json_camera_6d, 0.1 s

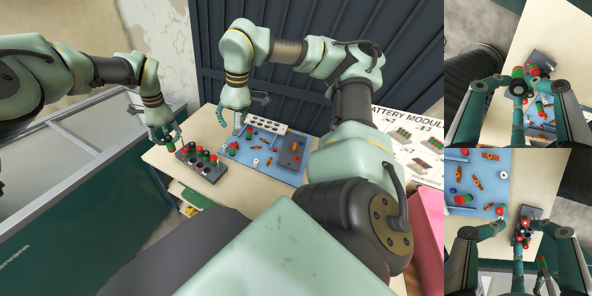R 39 -77 515, 0 68 73, -80 44 -41, 47, tips 0 -32 147, 27 16 147, -27 16 147. L -202 -33 552, 0 68 73, -39 -68 63, 25, tips 0 21 145, 16 -10 145, -18 -10 145. Base. Head -37 47. Camera 1392, 0 -68 -73
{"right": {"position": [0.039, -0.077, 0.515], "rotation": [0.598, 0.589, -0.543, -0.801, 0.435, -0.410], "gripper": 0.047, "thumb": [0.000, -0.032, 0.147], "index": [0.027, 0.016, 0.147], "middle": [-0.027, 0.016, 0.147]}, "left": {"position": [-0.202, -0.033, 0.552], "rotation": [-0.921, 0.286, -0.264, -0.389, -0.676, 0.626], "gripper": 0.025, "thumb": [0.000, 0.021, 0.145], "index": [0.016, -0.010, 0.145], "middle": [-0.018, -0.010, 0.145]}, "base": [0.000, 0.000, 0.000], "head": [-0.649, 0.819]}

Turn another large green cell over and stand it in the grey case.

{"right": {"position": [0.042, -0.077, 0.517], "rotation": [0.598, 0.588, -0.544, -0.801, 0.434, -0.411], "gripper": 0.048, "thumb": [0.000, -0.032, 0.146], "index": [0.027, 0.016, 0.147], "middle": [-0.027, 0.015, 0.146]}, "left": {"position": [-0.199, -0.035, 0.552], "rotation": [-0.921, 0.283, -0.266, -0.389, -0.677, 0.625], "gripper": 0.010, "thumb": [0.000, -0.001, 0.133], "index": [-0.010, 0.006, 0.127], "middle": [0.009, 0.008, 0.126]}, "base": [0.000, -0.002, -0.077], "head": [-0.647, 0.818]}
